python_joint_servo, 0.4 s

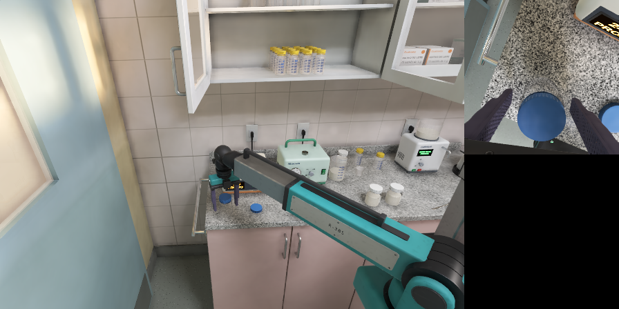R joints 49 93 217 0 -93 -156, 535 -553 49, -1 0 -100, -96 -29 1, 92. Torso joints 664. Camera 524 361 804, -2 -88 -47, -100 4 -2
arm.servo_j([0.849, 1.615, 0.217, -0.005, -1.619, -2.716])
arm.gripper.move(0.092)
torso.move(0.664)

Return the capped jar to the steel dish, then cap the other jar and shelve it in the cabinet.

arm.servo_j([0.849, 1.616, 0.217, -0.005, -1.620, -2.724])
arm.gripper.move(0.084)
